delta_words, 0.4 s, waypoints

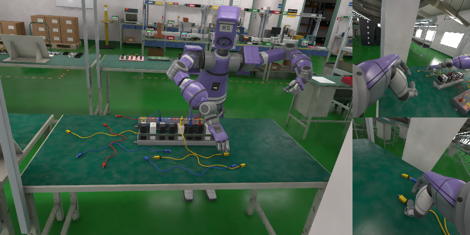R 284 658 1126, 23 97 8, 31 1 -95, 11, tips 17 28 106, 17 66 108, 6 43 74, -10 40 66. L 657 428 1425, -76 64 -12, -1 18 98, 8, tips 18 -30 107, 18 -64 108, 6 -43 74, -10 -40 66. Base. Camera 692, 3 40 91, 100 -7 0

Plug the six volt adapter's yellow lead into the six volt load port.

R right 15 down 38 away 5 tipnear 1 cw 9 open 1t500499500i500500500m500500500r500500500 L open 1t500501500i500499500m500500501r500500500 B500500500
